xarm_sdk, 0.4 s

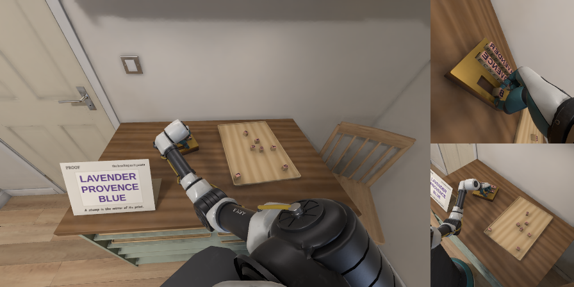R 612 -328 899, -5 -33 -94, 97 -24 3, 15, tips 16 27 124, 16 69 126, 7 45 63, -10 43 56, -22 42 51. Base. Head -40 42. Camera 69 -57 1470, 55 -47 -69, -64 -77 2
arm.set_servo_cartesian([611.9, -328.3, 898.9, 178.2, 19.5, 75.6])
arm.set_gripper_position(136)
arm.move_thumb(15.6, 26.6, 124.2)
arm.move_index(15.6, 69.0, 125.8)
arm.move_middle(6.6, 45.0, 62.5)
arm.move_ring(-10.4, 42.7, 55.8)
arm.move_little(-21.8, 41.5, 51.1)
base.move(0.0, 0.0, 0.0)
head.move(-40.0, 42.4)

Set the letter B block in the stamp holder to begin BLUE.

arm.set_servo_cartesian([611.3, -327.9, 917.1, 178.2, 19.5, 75.6])
arm.set_gripper_position(159)
arm.move_thumb(16.6, 24.1, 124.2)
arm.move_index(15.5, 69.6, 125.9)
arm.move_middle(6.6, 45.0, 63.5)
arm.move_ring(-10.4, 42.7, 56.8)
arm.move_little(-21.3, 41.2, 51.6)
head.move(-39.8, 42.3)
